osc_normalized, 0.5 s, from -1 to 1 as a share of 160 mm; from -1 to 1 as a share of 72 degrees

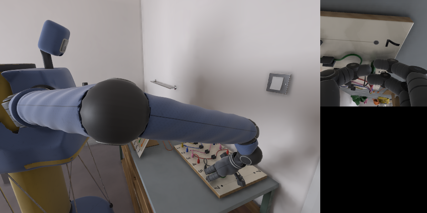R 849 -330 38, -14 57 -81, -97 -25 -1, 0, tips 0 -16 159, 15 9 159, -15 -2 151. Base. Camera 519 -889 566, 13 95 -29, 99 -14 -1

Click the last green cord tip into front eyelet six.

[-0.001, -0.022, 0.039, 0.000, 0.000, 0.000, 1.00, 0.000, 0.000, 0.000, 0.000, 0.000, 0.000, 0.000, 0.000, 0.000, 0.000, 0.000, 0.000]
